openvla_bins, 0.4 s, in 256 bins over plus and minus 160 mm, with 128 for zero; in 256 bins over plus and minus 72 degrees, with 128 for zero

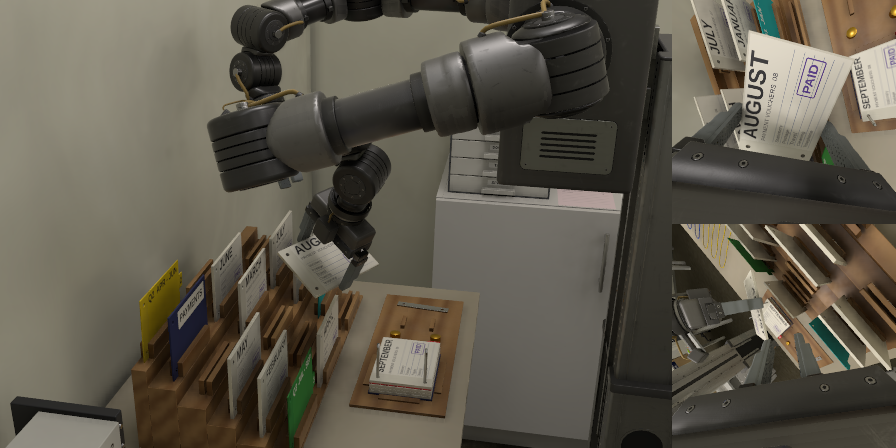R -83 -82 1553, 31 95 -10, -59 27 76, 29. L -19 59 1457, -28 65 70, 63 68 -38, 104. Base. Camera 830, 0 -92 -38

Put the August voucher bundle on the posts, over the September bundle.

128 130 158 140 103 135 66 162 153 133 118 117 110 223 128 128 128
